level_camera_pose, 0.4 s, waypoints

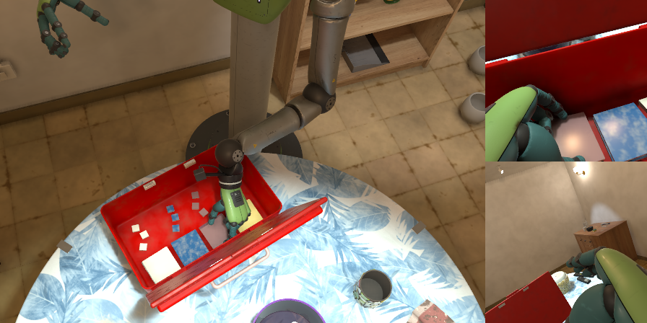R -292 782 713, 75 37 -56, -47 -30 -83, 96, tips 15 -12 123, 21 106 124, 4 106 125, -13 107 122, -28 104 102. L -18 1275 477, -38 88 -28, -58 0 81, 36, tips 15 -13 125, 15 -83 126, 6 -45 64, -10 -43 56, -22 -42 51. Camera 1310, 3 88 48, 100 -4 0
R427695428575537444453470417096t500500500i500500500m500500500r500500500l500500500 L496819369462588472442500581036t500500500i500500500m500500500r500500500l500500500

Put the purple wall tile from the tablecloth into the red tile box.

L496820369462588472442500581021t502472494i503528495
